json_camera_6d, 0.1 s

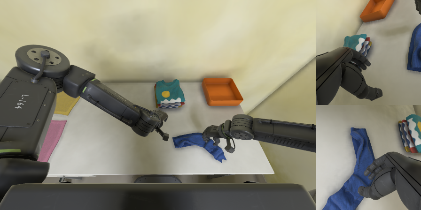R 258 182 576, 24 73 64, -72 -31 62, 25, tips 13 21 104, 18 58 105, 3 59 106, -11 58 102, -23 60 91. L 16 96 569, 0 59 81, -50 70 -51, 53, tips 13 -6 105, 18 -72 105, 3 -72 105, -11 -72 103, -23 -74 92. Base. Head 0 54. Camera 1423, 0 -58 -81
{"right": {"position": [0.258, 0.182, 0.576], "rotation": [-0.652, 0.613, -0.446, -0.718, -0.311, 0.623], "gripper": 0.025, "thumb": [0.013, 0.021, 0.104], "index": [0.018, 0.058, 0.105], "middle": [0.003, 0.059, 0.106], "ring": [-0.011, 0.058, 0.102], "little": [-0.023, 0.060, 0.091]}, "left": {"position": [0.016, 0.096, 0.569], "rotation": [0.867, 0.404, -0.292, -0.498, 0.703, -0.508], "gripper": 0.053, "thumb": [0.013, -0.006, 0.105], "index": [0.018, -0.072, 0.105], "middle": [0.003, -0.072, 0.105], "ring": [-0.011, -0.072, 0.103], "little": [-0.023, -0.074, 0.092]}, "base": [0.000, 0.000, 0.000], "head": [-0.002, 0.948]}

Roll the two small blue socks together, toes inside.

{"right": {"position": [0.264, 0.183, 0.569], "rotation": [-0.638, 0.624, -0.450, -0.763, -0.437, 0.476], "gripper": 0.025, "thumb": [0.013, 0.020, 0.105], "index": [0.017, 0.059, 0.105], "middle": [0.003, 0.058, 0.106], "ring": [-0.011, 0.058, 0.102], "little": [-0.023, 0.061, 0.091]}, "left": {"position": [0.016, 0.096, 0.569], "rotation": [0.867, 0.404, -0.291, -0.498, 0.703, -0.508], "gripper": 0.053, "thumb": [0.013, -0.006, 0.105], "index": [0.018, -0.072, 0.105], "middle": [0.004, -0.073, 0.105], "ring": [-0.010, -0.071, 0.102], "little": [-0.024, -0.074, 0.092]}, "base": [0.000, 0.000, 0.000], "head": [-0.001, 0.948]}
